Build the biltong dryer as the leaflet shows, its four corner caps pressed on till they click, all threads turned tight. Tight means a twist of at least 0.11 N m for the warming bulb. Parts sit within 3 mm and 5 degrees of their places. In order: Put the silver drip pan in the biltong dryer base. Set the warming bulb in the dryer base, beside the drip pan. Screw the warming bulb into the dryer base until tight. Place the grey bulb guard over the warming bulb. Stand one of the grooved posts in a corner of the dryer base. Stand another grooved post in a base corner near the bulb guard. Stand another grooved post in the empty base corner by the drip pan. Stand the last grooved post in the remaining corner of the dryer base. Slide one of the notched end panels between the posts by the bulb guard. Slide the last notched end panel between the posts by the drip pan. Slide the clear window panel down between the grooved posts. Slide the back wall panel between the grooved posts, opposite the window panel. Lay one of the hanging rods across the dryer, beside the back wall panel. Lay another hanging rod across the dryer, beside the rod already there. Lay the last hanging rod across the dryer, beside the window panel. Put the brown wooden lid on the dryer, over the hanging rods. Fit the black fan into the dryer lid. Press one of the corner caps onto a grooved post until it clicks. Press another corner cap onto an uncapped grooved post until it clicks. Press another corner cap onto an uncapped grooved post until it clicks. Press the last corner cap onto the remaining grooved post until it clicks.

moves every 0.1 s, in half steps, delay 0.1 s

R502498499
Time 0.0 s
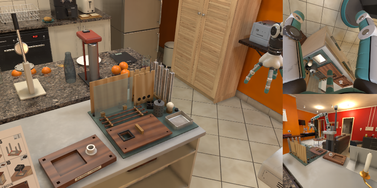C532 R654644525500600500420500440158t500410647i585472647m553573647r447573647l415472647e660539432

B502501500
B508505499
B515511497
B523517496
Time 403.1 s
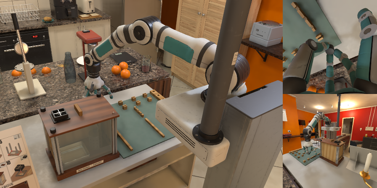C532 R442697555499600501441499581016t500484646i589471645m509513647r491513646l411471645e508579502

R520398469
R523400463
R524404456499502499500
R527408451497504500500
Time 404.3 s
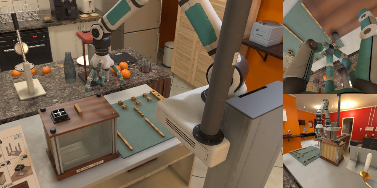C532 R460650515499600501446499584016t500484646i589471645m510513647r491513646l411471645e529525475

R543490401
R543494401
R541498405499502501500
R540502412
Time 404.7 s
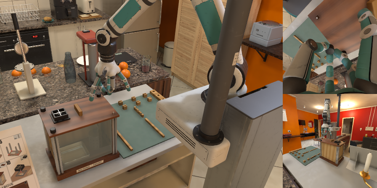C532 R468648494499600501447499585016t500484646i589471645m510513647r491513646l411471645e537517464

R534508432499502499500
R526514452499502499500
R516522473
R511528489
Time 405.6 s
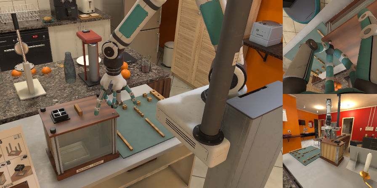C532 R475654480499600500449499586016t500484646i589471645m510513647r491513646l411471645e539515458

hold
R501498501
R501500501
hold
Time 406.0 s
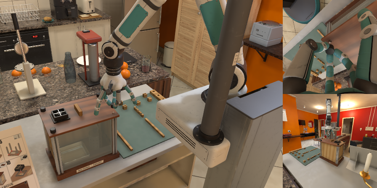C532 R475654480499600500449499586016t500484646i589471645m510513646r491513646l411471646e539515458

hold
hold
R503500500t500523485i501500500m487481486r511484488l498500499
R503504500t500528479m484477481r514480483l499500499
R503508500t500529479m484476480r514479483
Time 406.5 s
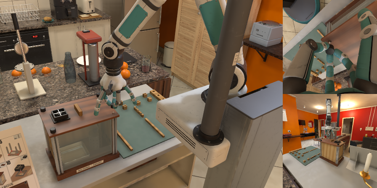C532 R475655480499600500449499586016t500484646i590471645m510513646r491512646l410471645e539515459

R503510500i499500500
R503510500r514480484
R504510499
R504510499
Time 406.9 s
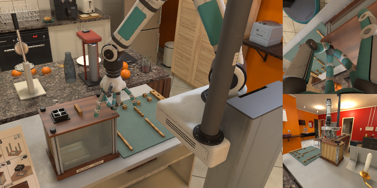C532 R474657481499600500449499586015t500485646i589471645m509513646r492512645l410471645e537516459

R503510500
R503510500
R503510500
R504508499
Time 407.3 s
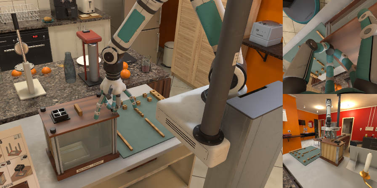C532 R474660481499600500449499586015t500485646i589471645m509513646r492512645l410471645e535517460

R504508499
R504508499
R503508500
R503506500
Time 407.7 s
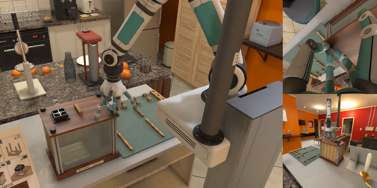C532 R475662480499600500449499586015t500485646i589471645m509513646r492512645l410471645e534518460

R503508500
R503508500
R503508500
R504510499
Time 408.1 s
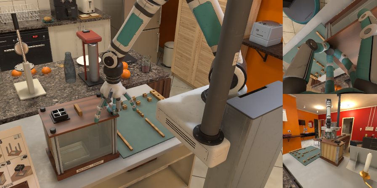C532 R474664481499600500449499586015t500485646i589471645m509513646r492512645l410471645e532519461

R504512499
R503514500m486475480r513481485l501500501
R503516500
R503518500m485477482r514480483
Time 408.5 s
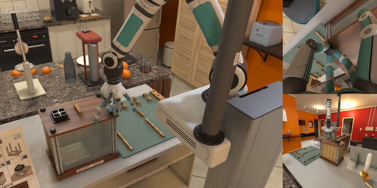C532 R474664481499600500449499586014t500485645i589471645m508513646r492512645l410471645e532519461

hold
R501500501500500500500
hold
hold
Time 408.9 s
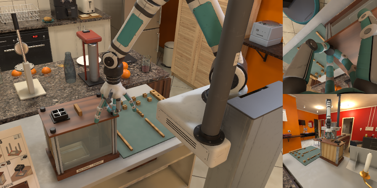C532 R474664480499600500449499586014t500485645i589471645m508513646r492512645l411471645e532519461

hold
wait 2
R504498499t500525482m486479484r514481485
R504496499t500512493m493490494r506491494
Rt500499500m500499500r500499500
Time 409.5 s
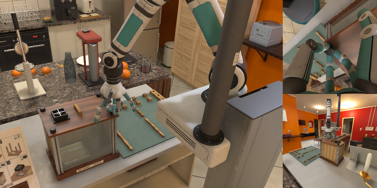C532 R474664481499600500449499586014t500485645i589471645m508513646r492512645l411471646e532519461

R503496500m500501500r500501500
Rm500501500
R504494499t500502499m499499499r501499499
R504474499t500501499i502500499m500500499r500500499l498500499
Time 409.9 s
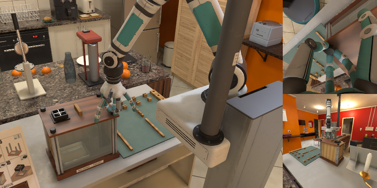C532 R474664480499600500449499586019t500482646i589471645m509515647r490514646l411471646e533519461

R506452497t500500499m501500499
R510440487t500496499m503503499r498503499
R517442475t500491501i510496494m506507501r495507501l489496493
R527454459t500488501i513496492m508509501r493510501l487495492
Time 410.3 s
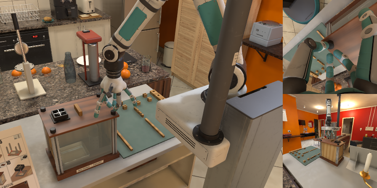C532 R475656479498600500449499586020t500482645i591471644m510515646r490514645l410471645e539515458

R537468443t500488501i517494489m508510501r492511501l487495492
R547478428t500488500i511496493m508510500r492511501l489496492
R552484417t500491500i507498495r494508501l490497492
R554486415i505498496m504505500
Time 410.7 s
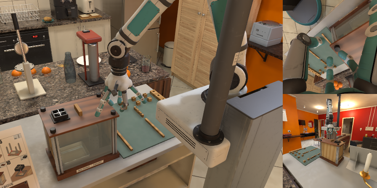C532 R482648468498600500449499586048t500467646i607465634m518526646r482526646l395466636e550510452

R550486419l495499496
R541488436499500499500i503499497r499501500
R530492456
R516496479i501500499
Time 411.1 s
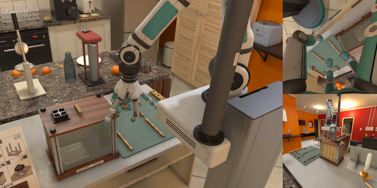C532 R492645451498600501449498586060t500462646i612463630m522531646r478530647l387464629e562507447

Ri503499497
R501500501
hold
hold
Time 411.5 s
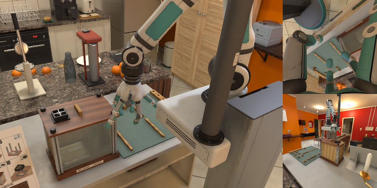C532 R494645448499600500449499586060t500462646i611464631m522531646r478530647l387464629e563507446

hold
hold
hold
hold
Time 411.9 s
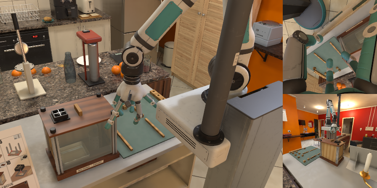C532 R494645448499600500449499586060t500462646i611464631m522531646r478530647l387464629e563507446

hold
hold
hold
hold
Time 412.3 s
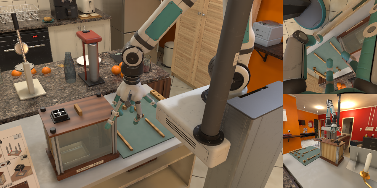C532 R494645448499600500449499586060t500462646i611464631m522531646r478530647l387464629e563507446

done
